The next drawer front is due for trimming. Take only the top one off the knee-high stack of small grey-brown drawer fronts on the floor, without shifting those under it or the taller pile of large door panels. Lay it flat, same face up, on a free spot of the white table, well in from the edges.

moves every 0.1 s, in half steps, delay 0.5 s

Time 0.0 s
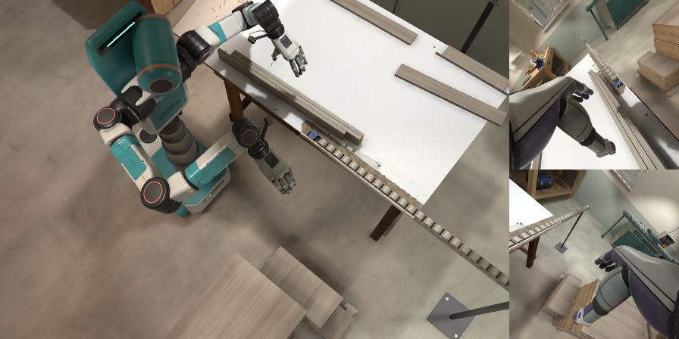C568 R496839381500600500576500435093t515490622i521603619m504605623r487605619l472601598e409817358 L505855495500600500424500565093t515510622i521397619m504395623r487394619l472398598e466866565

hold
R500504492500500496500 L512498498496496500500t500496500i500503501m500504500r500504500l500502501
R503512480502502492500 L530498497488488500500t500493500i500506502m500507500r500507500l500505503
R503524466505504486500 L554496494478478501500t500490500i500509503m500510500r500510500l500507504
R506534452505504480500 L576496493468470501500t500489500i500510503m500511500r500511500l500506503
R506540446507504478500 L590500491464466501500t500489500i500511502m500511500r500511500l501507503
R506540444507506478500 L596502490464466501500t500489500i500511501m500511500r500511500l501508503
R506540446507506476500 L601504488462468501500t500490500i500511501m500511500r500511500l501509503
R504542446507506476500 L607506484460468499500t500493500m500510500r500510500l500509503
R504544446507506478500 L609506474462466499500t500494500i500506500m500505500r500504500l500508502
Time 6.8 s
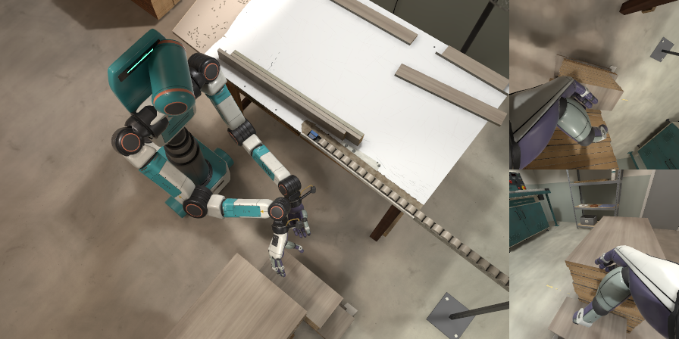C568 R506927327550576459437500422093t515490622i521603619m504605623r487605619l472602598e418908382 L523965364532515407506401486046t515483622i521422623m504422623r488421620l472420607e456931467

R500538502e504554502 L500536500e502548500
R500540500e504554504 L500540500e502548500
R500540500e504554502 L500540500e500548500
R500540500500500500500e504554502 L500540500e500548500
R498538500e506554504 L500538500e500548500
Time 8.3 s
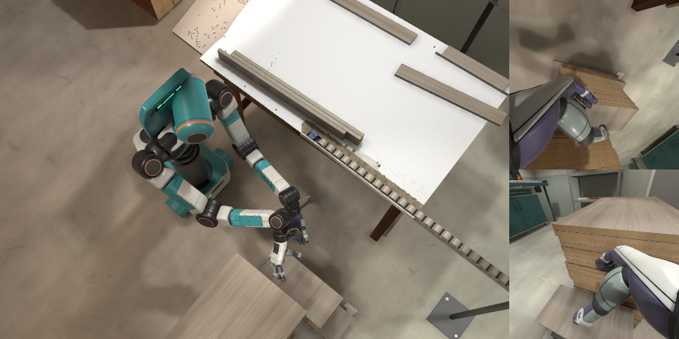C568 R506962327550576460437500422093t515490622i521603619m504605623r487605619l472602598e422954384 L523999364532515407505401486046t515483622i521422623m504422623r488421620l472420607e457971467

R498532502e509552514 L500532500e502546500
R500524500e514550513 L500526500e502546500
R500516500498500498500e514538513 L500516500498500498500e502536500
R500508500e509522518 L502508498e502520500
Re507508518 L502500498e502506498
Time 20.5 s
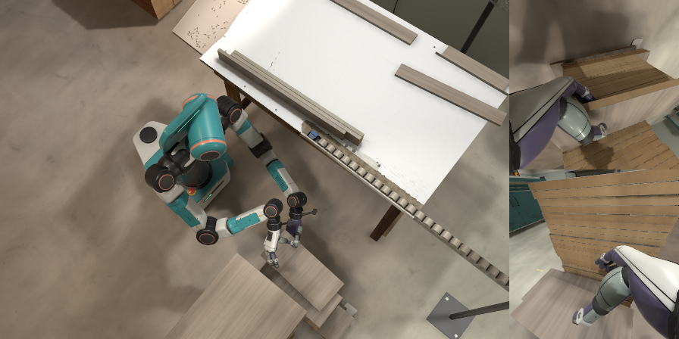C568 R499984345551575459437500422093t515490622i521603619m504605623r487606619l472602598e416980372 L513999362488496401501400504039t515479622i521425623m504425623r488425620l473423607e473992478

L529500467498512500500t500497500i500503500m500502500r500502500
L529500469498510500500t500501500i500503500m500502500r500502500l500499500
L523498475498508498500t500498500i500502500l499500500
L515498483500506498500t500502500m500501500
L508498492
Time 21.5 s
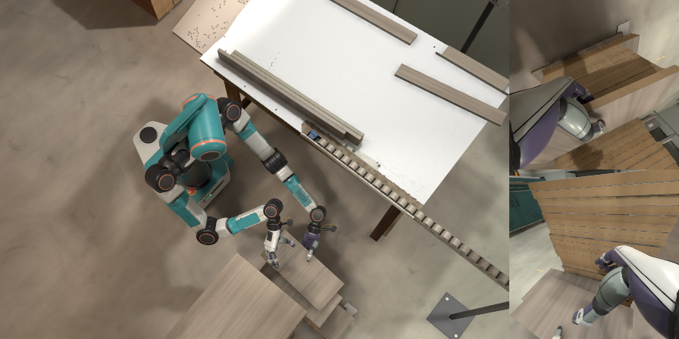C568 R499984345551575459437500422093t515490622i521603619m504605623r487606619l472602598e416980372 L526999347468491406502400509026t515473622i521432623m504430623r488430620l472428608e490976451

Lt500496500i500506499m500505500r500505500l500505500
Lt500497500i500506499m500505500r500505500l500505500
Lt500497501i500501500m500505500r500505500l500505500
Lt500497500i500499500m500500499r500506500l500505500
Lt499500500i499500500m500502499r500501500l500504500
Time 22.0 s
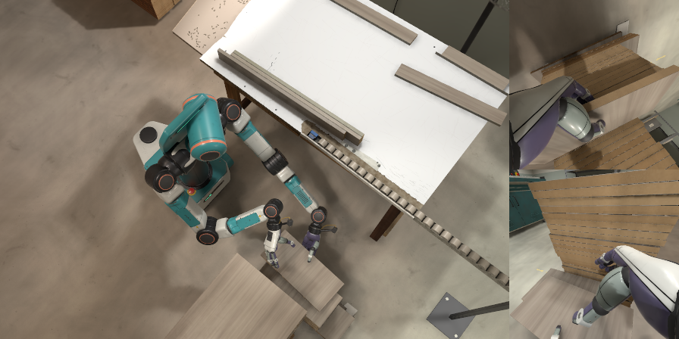C568 R499984345551575459437500422093t515490622i521603619m504605623r487606619l472602598e416980372 L527999346467491406502400509025t515473622i521433623m504433623r488432620l472430608e490976450

Lt502483493i499510498m500507497r500505498
Lt504467483i499520494m501513495r501508497l501503500
Lt507458473i499526490m501516493r501510497l501504499
Lr501508497
Lt507458473i499525490m500516493r501508497l501504499
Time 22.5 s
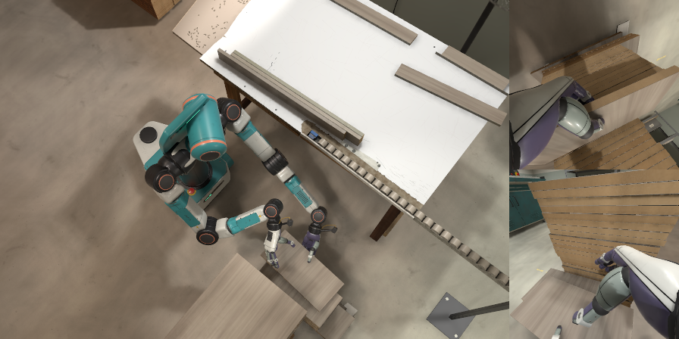C568 R499984345551576459437500422093t515490622i521603619m504605623r487606619l472602598e416980372 L527999346467491406502400508016t515468622i521436623m504437624r488438620l472438608e490976450

Lr500509497l500502500
Li496525490r500508497l500501500
Ll501502500
Lm503516493r501509497l502504499
hold
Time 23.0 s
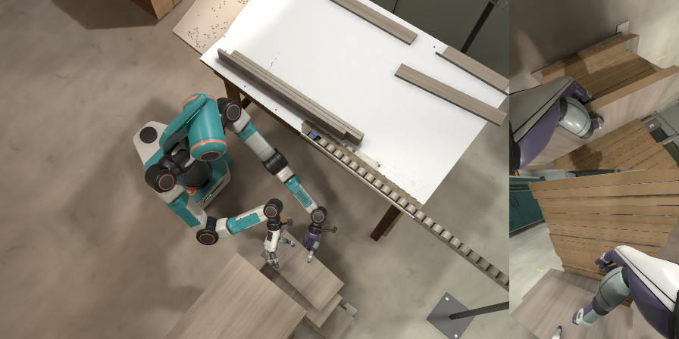C568 R499984345551576459437500422093t515490622i521603619m504605623r487606619l472602598e416980372 L527999346467492406502400508012t516466621i524439622m504439623r488439620l472441608e490976450

hold
L500492500496500504500l500502500
L500488500492500506500
L500480500488498506500
R498496502 L500476502484498505500l500504499
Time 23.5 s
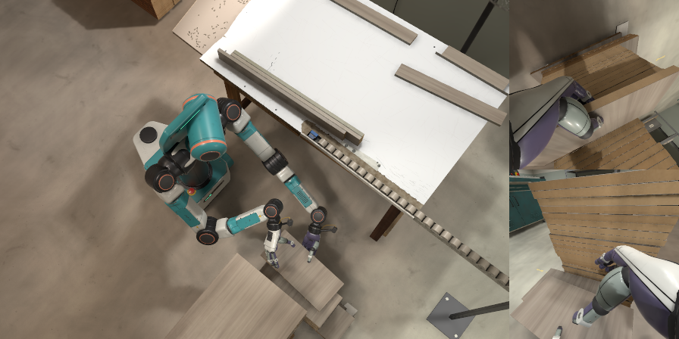C568 R499984345551576459437500422093t515490622i521603619m504605623r487606619l472602598e416980372 L527999346467492406501400508012t515466621i522439622m503439623r487439620l472440608e490976450

L498472504482494507500
L492468506484490507500
L486462509484484505500t506457472i497526490l499498500
L482458513484476503500
L479462519488472504500e459542569
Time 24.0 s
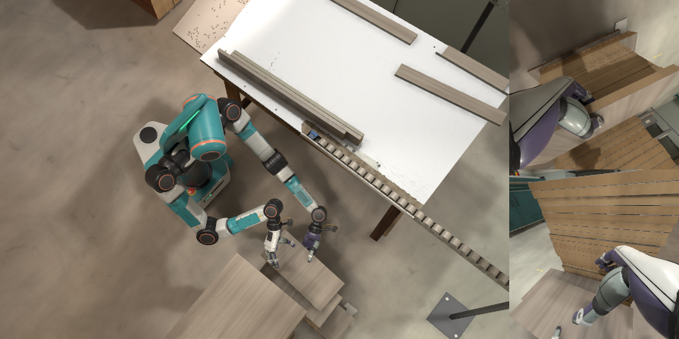C568 R499984345551576459437500422093t515490622i521603619m504605623r487606619l472602598e416980372 L527999346468486406504401514012t516466622i522439622m505439623r487440620l473441608e490976451

R500498500 L481466523490472504500e471530571
L481474525492472502500l501499500e476522567
L479478527494470500500e470520559
L481480529496470500500e458522549
L483480529496470502500e449522536
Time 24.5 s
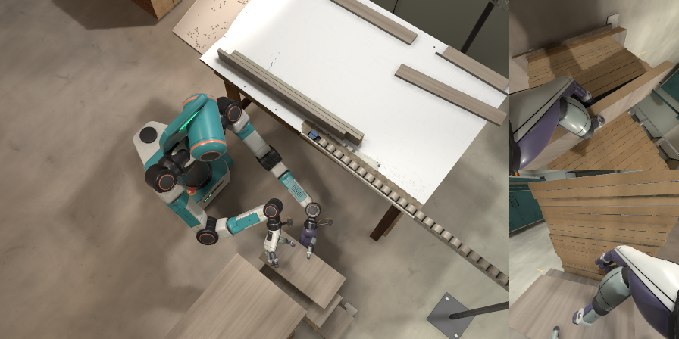C568 R499984345551576459437500422093t515490622i521603619m504605623r487606619l472602598e416980372 L525999349481472406504404527013t516467622i523439623m505439623r487441619l472442607e482985461

L483480527494470502500
L483478525494472500500
L487484522496478500500
L491488516496482500500
L496490508496490500500
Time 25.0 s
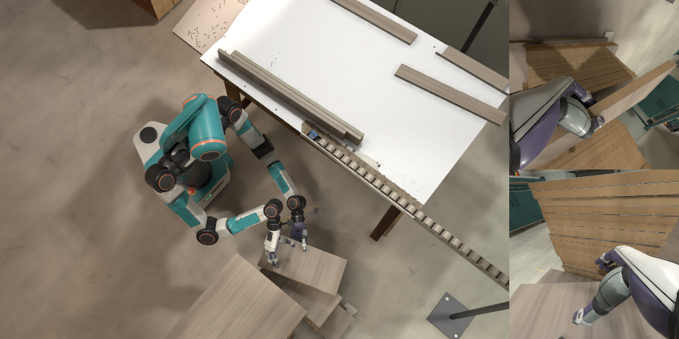C568 R499984345551576459437500422093t515490622i521603619m504605623r487606619l472602598e416980372 L521999356508469405496405530013t516467622i523439623m505439623r487440620l473441607e473992478

hold
hold
hold
hold
hold
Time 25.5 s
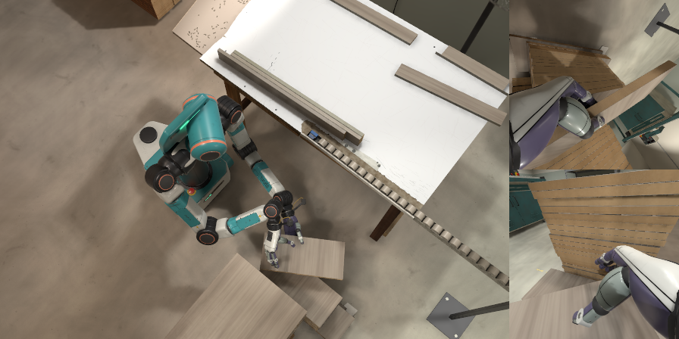C568 R499984345551576459437500422093t515490622i521603619m504605623r487606619l472602598e416980372 L518999363530468410489405530013t516467622i523439623m505439623r487441620l473440607e452997479

hold
L498492500
hold
Lt505457471i497527489m500515493r502508497l500499500
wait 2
R498496502 L500492498
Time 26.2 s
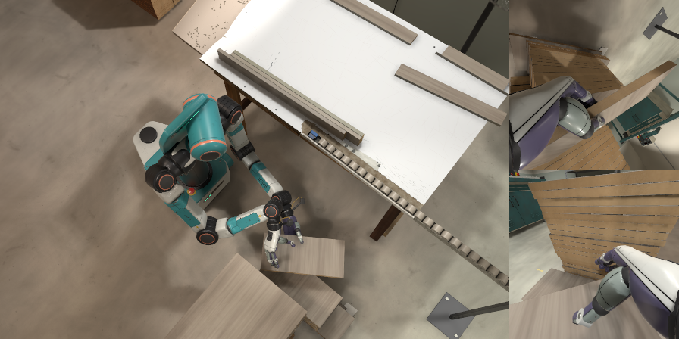C568 R499984345551576459437500422093t515490622i521603619m504605623r487606619l472602598e416980372 L518999364531468410489405530013t516467622i523439623m505439623r487441620l473440607e451997478

R500490502e501498514 L500486498e498494498
R500482500e501494526 L500478500e492486494
R498476500e499488530 L498472500494500500500e488478492
R498472500e497480528 L498468498e490472492
R500464502498500498500e499472526 L500462500e492466494
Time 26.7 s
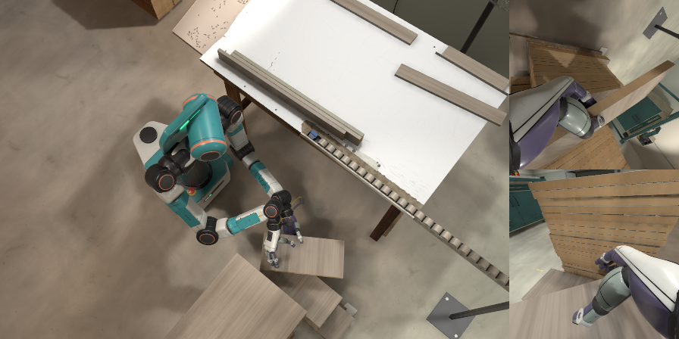C568 R499984345551576459437500422093t515490622i521603619m504605623r487606619l472602598e416980372 L518999364531468410489405530013t516466622i522438623m505439623r488441619l473440607e450997478

R498458500e499464526 L500456500e492460494
R498454502e499460528 L500452500e490456492
R498448502e501456526 L500444500496500498500e488454490
R500448502e503454524 L498444500e488454492
R500452500e501454522 L498448500e492454494
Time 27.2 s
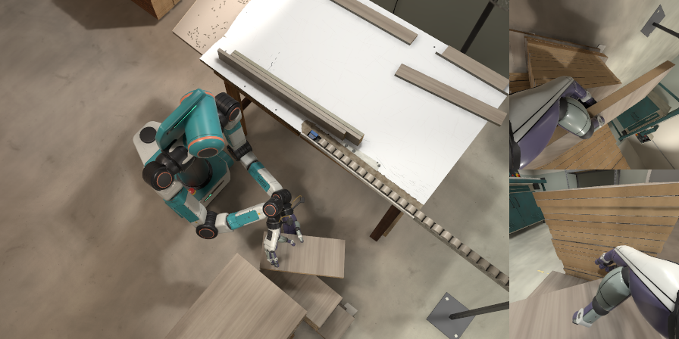C568 R499978345551575459437500422093t515490622i521603619m504605623r487606619l472602598e416977378 L518999363531467411489406531013t516466622i521438623m505439623r488441619l473440607e448993476

R498454500e499454520 L500450500e496454496
R498456502e499454518 L500452498e498454496
R498458502e497454518 L498454498e498454496
R500458500e497454516 L498456500e498454498
R500456500e499452516 L500454502e498454498
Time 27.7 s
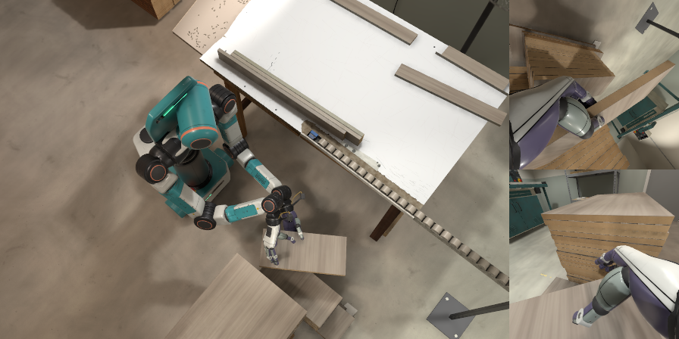C568 R499964345552575459437500422093t515490622i521603619m504605623r487606619l472602598e416966385 L518989363531466411488406531013t516466622i521438623m505439623r488441619l473440607e444981473

R498456502e499454516 L500452500e498454498
R498458502e497454514 L498454500e498454498
R500456502e499452514 L498454500e498454498
R500458502e499452514 L500454500e500454498
R498456500e499454514 L500452498e498454496
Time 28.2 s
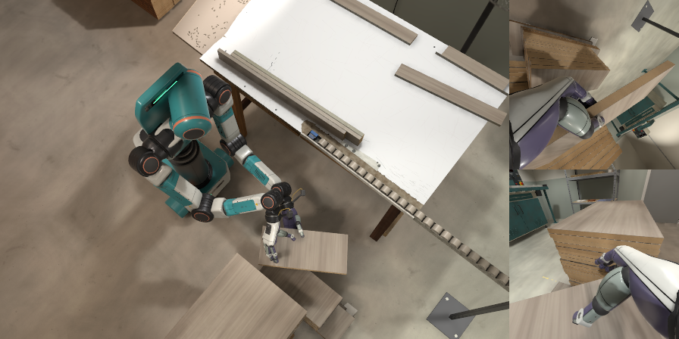C568 R499952345552575459437500422093t515490622i521603619m504605623r487606619l472602598e416953390 L518977363531466411488406531013t516466622i521438623m505439623r488441619l473440607e443968472

R498458500e499454514 L500454500e498456498
R498458502e500454512 L498454500e498456500
R498460502e498454512 L498456500e500456500
R498460500e500454512 L500456500e500454498
R500456500e500452512 L500454500e498454498
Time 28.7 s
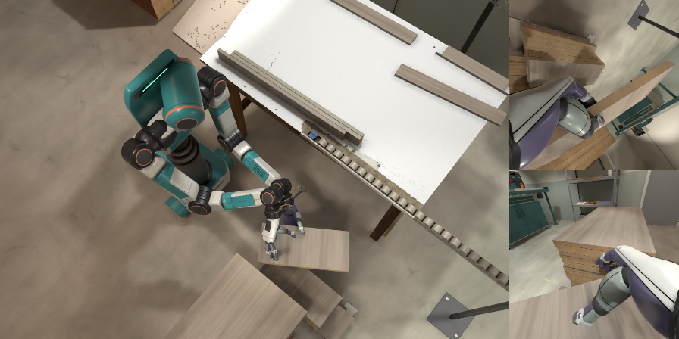C568 R499941345552575459437500422093t515490622i521603619m504605623r487606619l472602598e415940394 L518966363531466411488406531013t516466622i521438623m505439623r488441619l473440607e442955471

R500458502e500452510 L498452500e498454498
R498458502e500452510 L498454500e500454498
R498456500e500452512 L500454500e498454498
R498458500e500452512 L500454500e500454498
R498458502e500452510 L498454500e498454500
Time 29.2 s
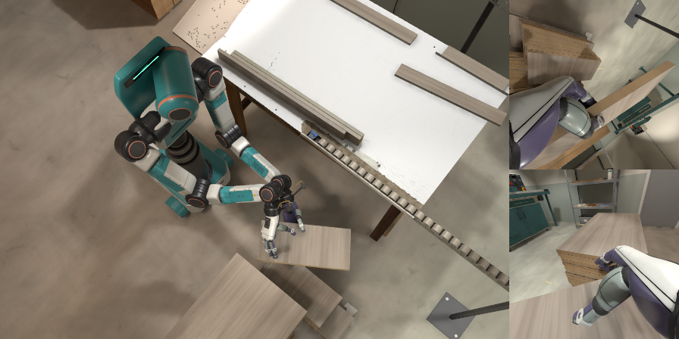C568 R499930345552575459437500422093t515490622i521603619m504605623r487606619l472602598e415927398 L518955363531466411488406531013t516466622i521438623m505439623r488441619l473440607e441943470

R498460502e500452510 L498456500e498454500
R500458502e502452510 L498456500e500454498
R500458502e502452510 L500454500e498454498
R498456502e502452510 L500452500e498454498
R498458500e502452508 L498454500e500454500
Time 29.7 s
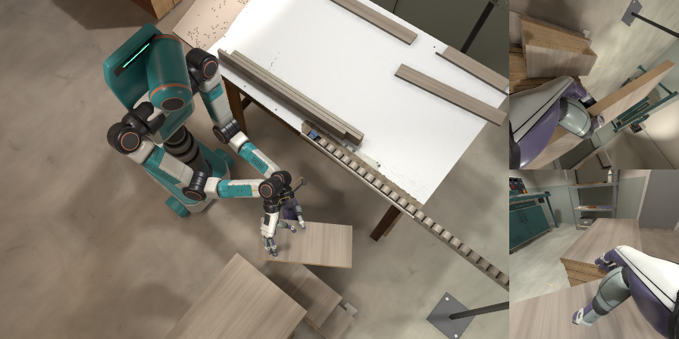C568 R499919344552575459437500422093t515490622i521603619m504605623r487606619l472602598e415914401 L518943363531466411488406531013t516466622i521438623m505439623r488441619l473440607e441930470

R498458500e502452508 L498454502e498454498
R498460502e502452510 L500456502e498454498
R498460502e502452510 L498456500498500502500e500454498
R498458502e502452508 L498454500e498454498
R498456502e504452508 L498452500e498454496
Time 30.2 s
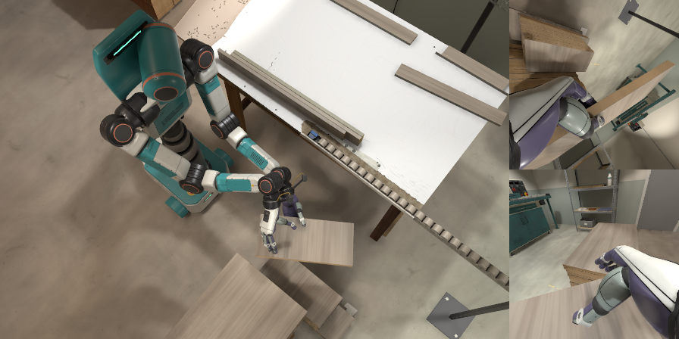C568 R499907345552575459437500422093t515490622i521603619m504605623r487606619l472602598e414900404 L518932363531466411488406532013t516466622i521438623m505439623r488441619l473440607e440917469

R500456502e504452510 L498454500e498454496
R500458500500500500500e504452510 L498454500e496454496
R498460500e504452510 L500456500e498454496
R498464502e502454510 L498462500e500454498
R498472502e500458510 L500468500e500456498
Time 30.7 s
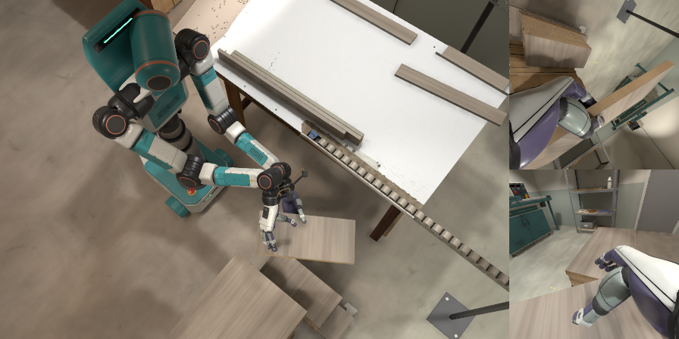C568 R499896345552575459437500422093t515490622i521603619m504605623r487606619l472602598e414887406 L518921363531467411489406531013t516466622i521438623m505439623r488441619l473440607e440904468

R498478502500500500500e502468510 L500474500e498468496
R498486502e504482508 L498480500e496482496
R498490500e504490506 Le496492498
R498494500500500500500e504496504
hold
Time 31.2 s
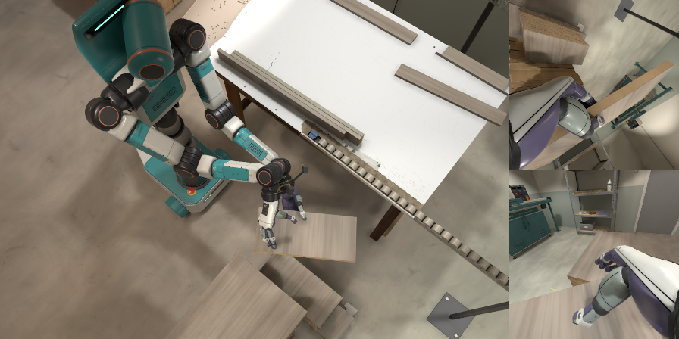C568 R499886345552575459437500422093t515490622i521603619m504605623r487606619l472602598e415874409 L518911363531467411489406531013t516466622i521438623m505439623r488441619l473440607e439891467

hold
hold
R500490502e498494490 L500488500
R500478502e491480468 L500474500e488480488
R498462500e486460449 L500458500e483462481
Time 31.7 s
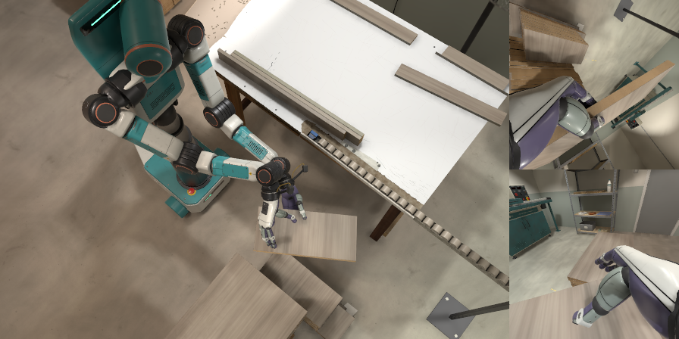C568 R499884345551575459437500422093t515490622i521603619m504605623r487606619l472602598e415869411 L518909363531467411489406531013t516466622i521438623m505439623r488441619l473440607e439885466

R496450500e484446443 L496446500e485452483
R498444502e486438443 L498442500e487450485
R500452502e490438452 L500446502e488452488
R498460500e491440460 L498454500e492454490
R498464500e491440462 L498462500e494454492
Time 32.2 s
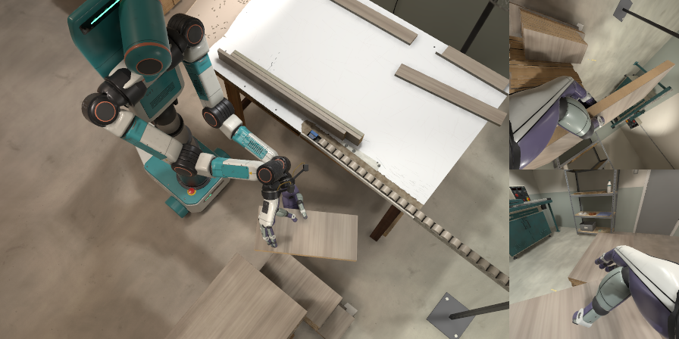C568 R499881345551575459437500422093t515490622i521603619m504605623r487606619l472602598e414868408 L518906363531467411489406531013t516466622i521438623m505439623r488441619l473440607e438884465

R498474500e493448476 L498472500e498456492
Re496474492 Le498474494
hold
hold
Lm500515494r501507498l500499500
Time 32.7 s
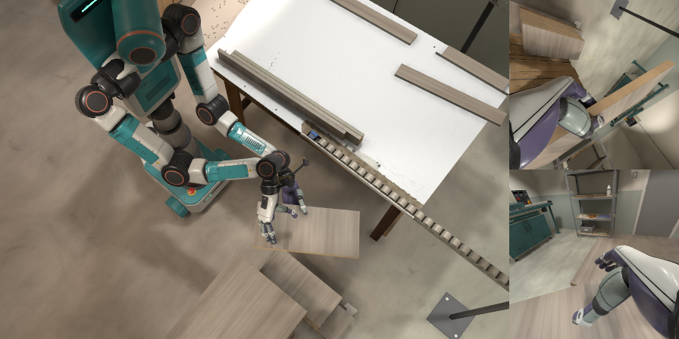C568 R499868345551575458437500422093t515490622i521603619m504605623r487606619l472602598e411852394 L518893363531467411489406531013t516466622i521438623m505439623r488441619l473440607e434870461

hold
hold
Le511508518
Le523514535
Le529514537
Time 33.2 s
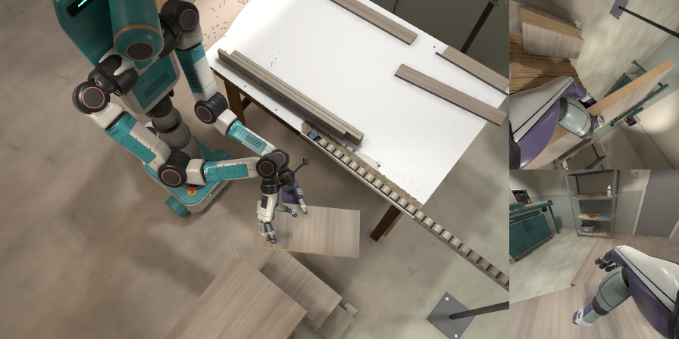C568 R499866345551575459437500422093t515490622i521603619m504605623r487606619l472602598e410845391 L518891363531467411489406531013t516466622i521438623m505439623r488441619l473439607e434864460

Le531510537
Le533508535
Le533504533
Le535502533
R486476489 L500486508498498500500e525504531
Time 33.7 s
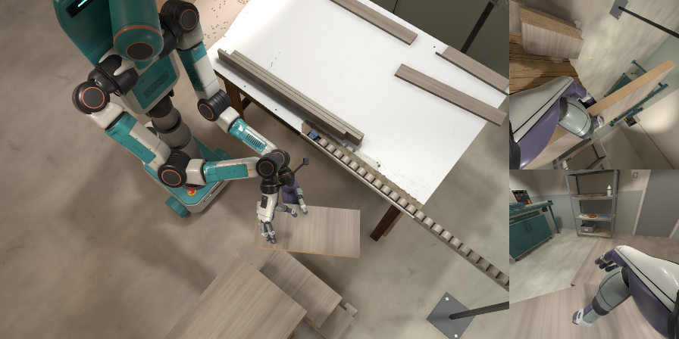C568 R499866345551575459437500422093t515490622i521603619m504605623r487606619l472602598e410845391 L518891363531467411489406531013t516466622i521438623m504439623r489440620l473439607e437866463

R469442469 L497474516498496500500e501510526
R456422454 L493456528496494500500e483516527
R452420452 L493444538496492500500e473520531
R448426454500496500500 L496434552498490500500e471522539
R442434454500492500500 L496426562496488500500e465520539
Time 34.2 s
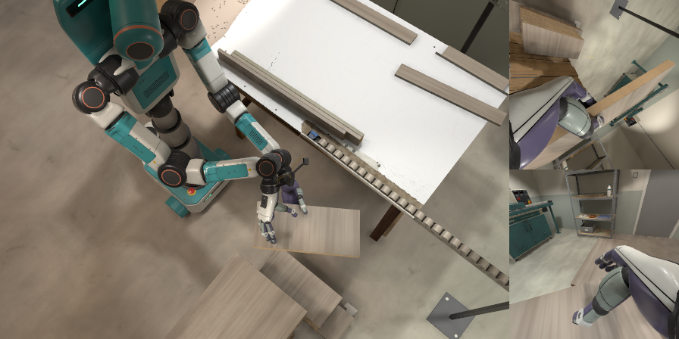C568 R499866344551575459437500422093t515490622i521603619m504605623r487606619l472602598e410845391 L518891364532467411489406531013t516466622i521438623m504438623r489440620l473439607e445868473

R430446453500488500500 L495428574496486498500e457518536
R420460455500484500500 L495440582496486498500e457518538
R412470457500482500500 L499456590496486498500e458518545
R409476459500478500500 L502468596496486498500e462514551
R405480459500476500500 L502476600496486498500e466510557
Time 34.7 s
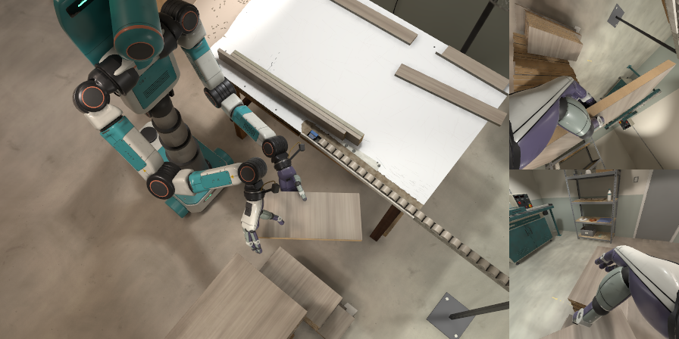C568 R486846332552575460439500421093t515490622i521603619m504605623r487606619l472602598e403843380 L517879374539468413487405529013t516466622i521438623m504438624r489440620l473439607e441872481

R404480456500476500500 L502480604496486498500e466508561
R417482463500480500500 L504484606496486500500e468506563
R437486474500484500500 L504484606496488498500
R463490485 L506484606496488498500
R484496493500498500500 L504484604496486498500
